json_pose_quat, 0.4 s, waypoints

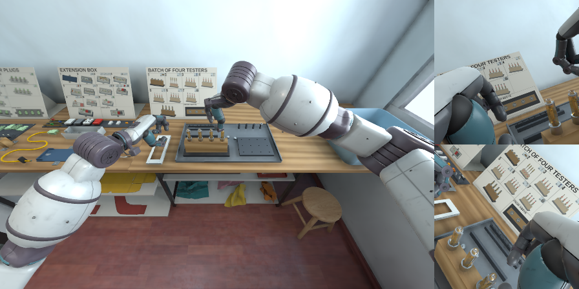R 731 12 163, 1 1 -100, 89 45 2, 17, tips 24 30 134, 26 81 135, 9 54 92. L 702 218 135, 45 -40 -80, -85 7 -52, 10, tips 24 -36 133, 26 -80 135, 9 -54 92. Base. Head 0 45. Camera 230 0 545, 71 0 -71, 0 -100 0
{"right": {"position": [0.731, 0.012, 0.163], "rotation": [0.001, 0.523, 0.852, 0.009], "gripper": 0.017, "thumb": [0.024, 0.030, 0.134], "index": [0.026, 0.081, 0.135], "middle": [0.009, 0.054, 0.092]}, "left": {"position": [0.702, 0.218, 0.135], "rotation": [0.050, -0.606, 0.730, -0.312], "gripper": 0.010, "thumb": [0.024, -0.036, 0.133], "index": [0.026, -0.080, 0.135], "middle": [0.009, -0.054, 0.092]}, "base": [0.000, 0.000, 0.000], "head": [0.000, 0.786]}

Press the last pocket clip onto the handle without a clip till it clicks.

{"right": {"position": [0.779, -0.056, 0.175], "rotation": [0.002, 0.699, 0.715, 0.011], "gripper": 0.011, "thumb": [0.024, 0.036, 0.133], "index": [0.026, 0.080, 0.136], "middle": [0.009, 0.054, 0.093]}, "left": {"position": [0.703, 0.218, 0.134], "rotation": [0.049, -0.606, 0.730, -0.312], "middle": [0.008, -0.054, 0.092]}}
